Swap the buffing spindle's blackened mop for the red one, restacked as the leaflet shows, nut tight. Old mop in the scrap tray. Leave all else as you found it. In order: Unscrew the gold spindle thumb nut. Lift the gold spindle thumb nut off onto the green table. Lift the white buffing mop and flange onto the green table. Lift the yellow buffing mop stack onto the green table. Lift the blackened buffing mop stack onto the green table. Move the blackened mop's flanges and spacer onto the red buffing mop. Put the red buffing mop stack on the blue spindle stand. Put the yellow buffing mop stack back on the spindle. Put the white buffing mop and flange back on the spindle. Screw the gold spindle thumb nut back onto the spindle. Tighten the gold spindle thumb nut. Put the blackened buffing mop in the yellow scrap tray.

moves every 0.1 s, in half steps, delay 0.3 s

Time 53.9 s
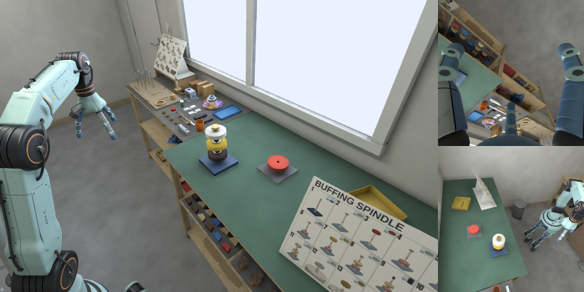C538 R380619441500600500423500564142t500418647i571541647m429541647e380575356

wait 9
R500500500500502500500
R503500502500508500500
R507500505500518500500
R512500511500536500500
R517500514500552500500
R522500517500566500500
R525500520500574500500
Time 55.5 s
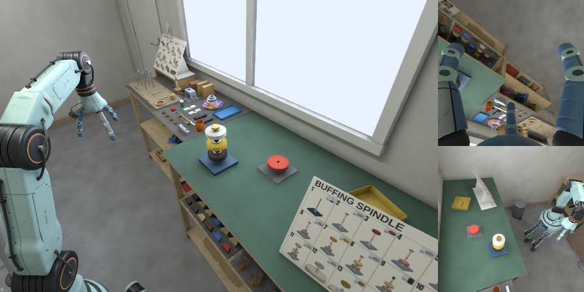C538 R381619442500600500430500572142t500418647i571541647m429541647e380575357

R526500522500578500500
R526500522500580500500
R526502522500578500500
R527500521500578500500
R527500521500578500500
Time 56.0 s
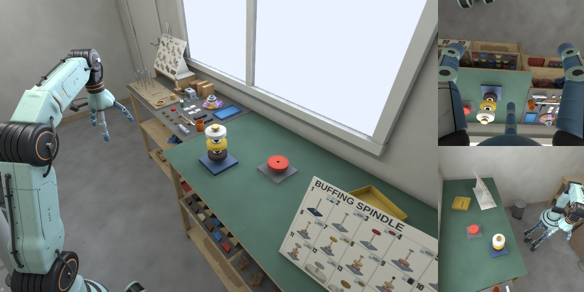C538 R387619447500600500489500599142t500418647i571541647m429541647e381577362

R525500520501576498500
R523500520499570497500
R520500516498560499500
R514500512500542500500
R508500506500526500500
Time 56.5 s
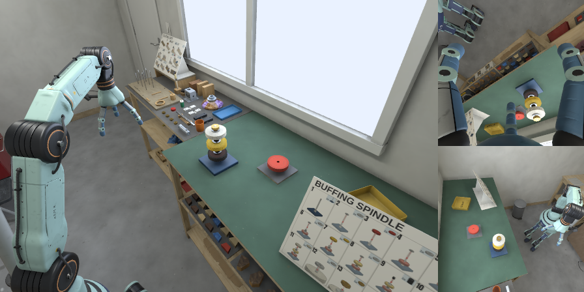C538 R394619453500600500558500581142t500418647i571541647m429541647e383581370

R503500502501512498500
hold
R500500500500500500500
hold
hold
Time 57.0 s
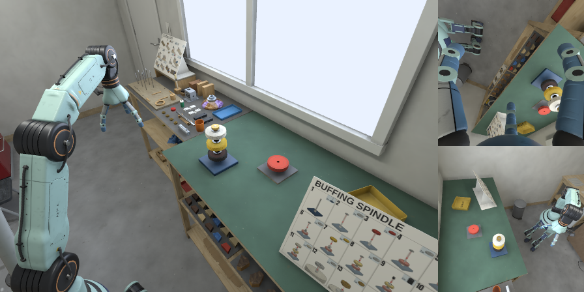C538 R397619455500600500579500561142t500418647i571541647m429541647e384583374

R500494500e499492497
R500482500e498482499
R500468500e498470499
R500458500e498462499
R500450500e499458502
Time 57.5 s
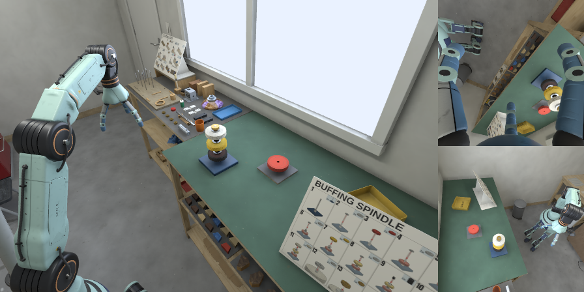C538 R397618455500600500579500561142t500418647i571541647m429541647e384583374

R502446501e499460504
R502446501e499458504
R502454501e500456500
R500454500e499454497
R499454502e499452497
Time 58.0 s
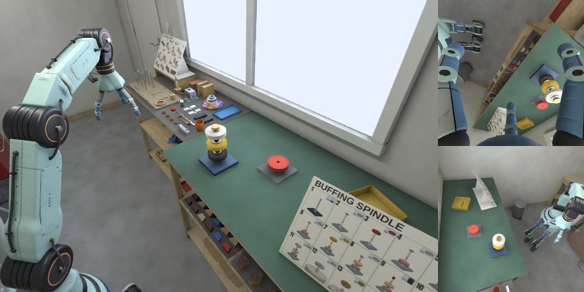C538 R397605455500600500579500561142t500418647i571541647m429541647e384573375

R499452502e499450497
R502452501501500498500e501448496
R500456500e500446493
R500460500e500446493
R500458500e501444496
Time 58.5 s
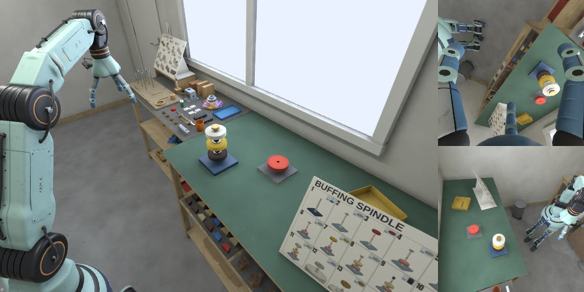C538 R397592455500600500579500561142t500418647i571541647m429541647e384560375

R502460501e502444494
R502466501e500444493
R500478500e500444490
R498492499499500502500e500466493
R500502500
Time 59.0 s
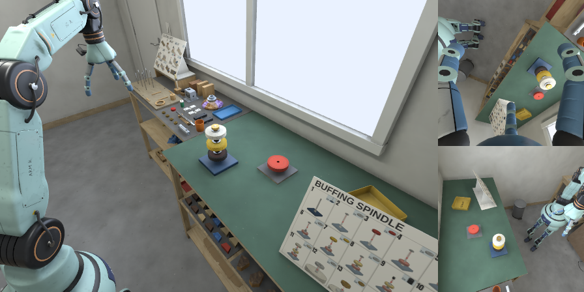C538 R397580455501600501579499561142t500418647i571541647m429541647e383545373

hold
hold
hold
hold
B502498500
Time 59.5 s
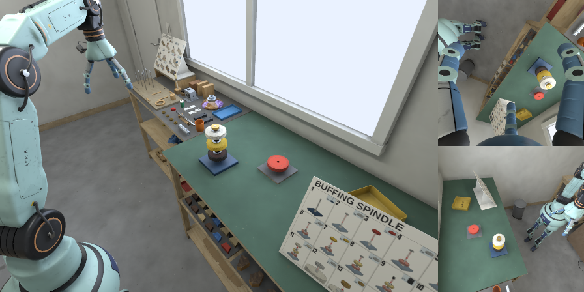C538 R397579455500600500579500561142t500418647i571541647m429541647e384538372

B506495500
B511489500
B517483500
B522478500
B526474500
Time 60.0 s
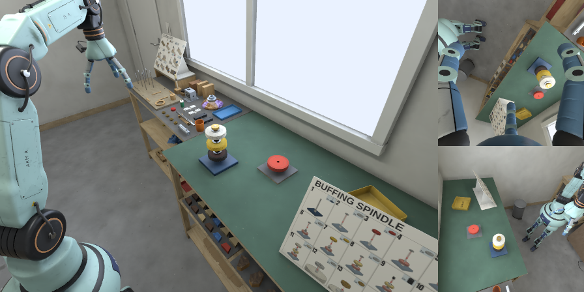C538 R398579455501600500579499561142t500418647i571541647m429541647e385538372

B530471500
B533468500
B535466500
B536464500
B537463500
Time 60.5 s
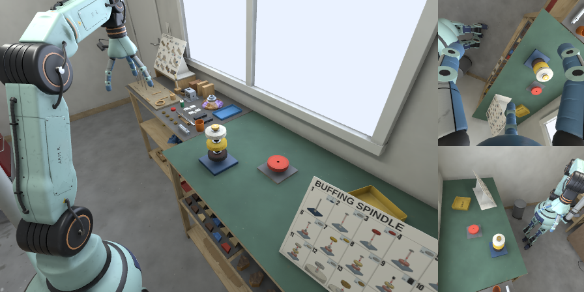C538 R418579457501600500579499561142t500418647i571541647m429541647e402538374

B536464500
B535466500
B532469500
B529472501
B526474501
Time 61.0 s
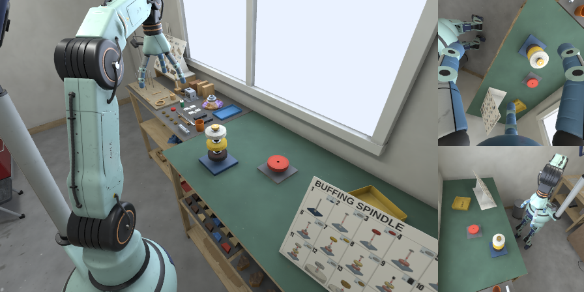C538 R446579459500600500579500561142t500418647i571541647m429541647e430538376

B522478500
B517483500
B511489500
R493498500500500500500 B506495500
hold
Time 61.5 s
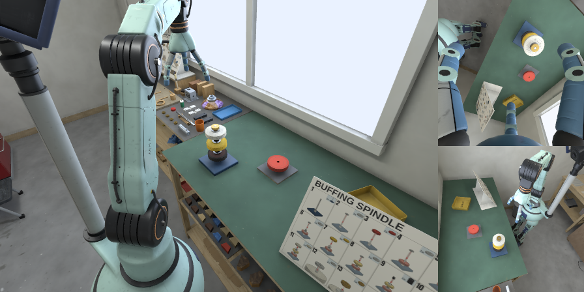C538 R467579461500600500579500561142t500418647i571541647m429541647e451538378

R496500499
hold
hold
hold
hold
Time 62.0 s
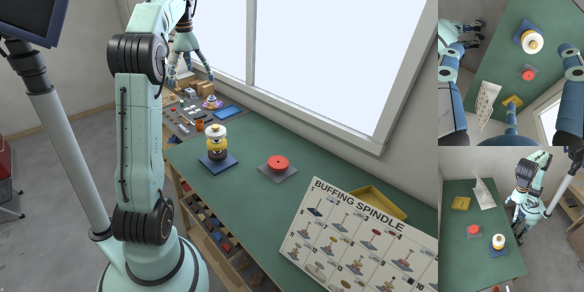C538 R468579462500600500579500561142t500418647i571541647m429541647e455538379

hold
R502504504500504500500t500507500i494497500m506497500
R509510508500510500500t500512500i490494500m510494500
R515524517500522500500t500511500i490494500m510494500
R519540525500534500500t500509499i491495499m509495499
R524556529500550500500t500506500i491495500m509495500
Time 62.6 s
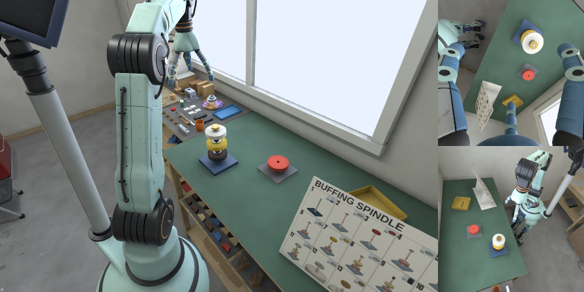C538 R469579462500600500580500561142t500420647i569540647m431540647e455538379

R526566532500562500500t500505500i490495500m510495500
R528570534501568498500t500505500i490494500m510494500
R527574531501570498500t500507500i490494500m510494500
R524572529501572498500t500508500i490494500m510494500
R522570527501574498500t500508500i490494498m510494498
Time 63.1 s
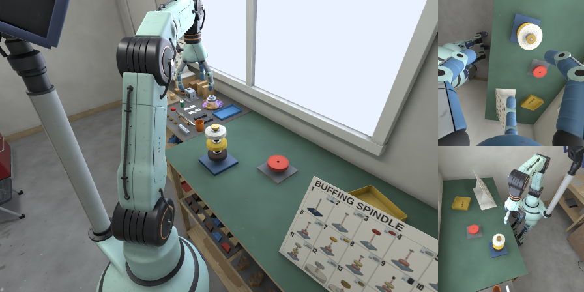C538 R474591469500600499597500526109t500435647i553531647m447531647e458541385

R522572525503574499500t500508500i490494494m510494494
R520572524503572499500t500509500i490494490m510494490
R519574522500574500500t500509500i490494488m510494488
R519576522500574500500t500512494i496498494m504498494
R516580519501572498500t500512490i497498496m503498496
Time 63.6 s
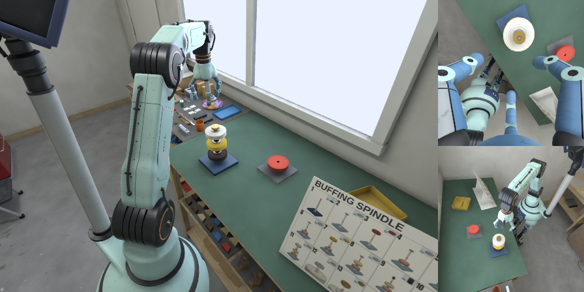C538 R481611477500600500591500459076t500447647i537521644m463521644e461546392

R514580515501568498500t500512487i498499498m502499498
R509574511501558498500t500509495i496498497m504498497
R506564509500546500500t500508501i488493494m512493494
R502548504502532501500t500497502i500500501m500500501
R502530501503518499500t500499497i503502502m497502502
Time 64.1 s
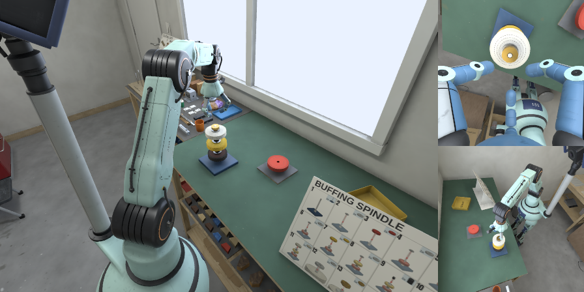C538 R486632482500600499545499411049t500466637i527516633m473516633e464553400

R501512498501508498500
hold
Rt500500499
Rt500500499
hold
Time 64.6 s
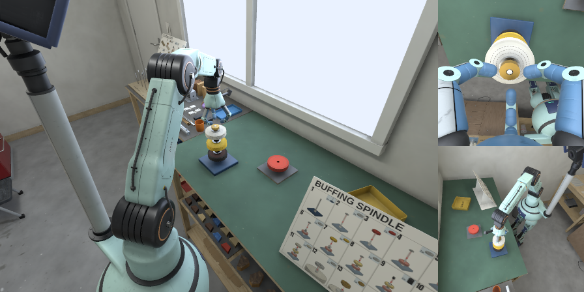C538 R487644483500600500520500402043t500469634i525515633m475515633e466556403

R497504501
R494508501
R494516501
R496522499
R498526499
R500524500
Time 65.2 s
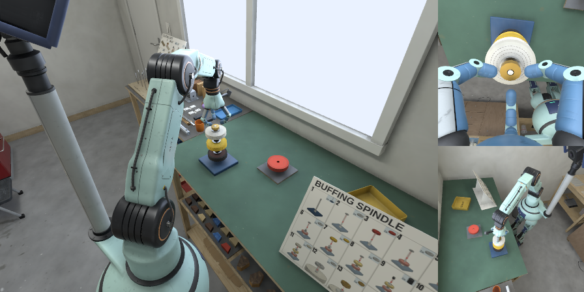C538 R486645483500600500520500402044t500469633i526515633m474515633e465556403

R500520500
R500516500
R500510500
R500504500
hold
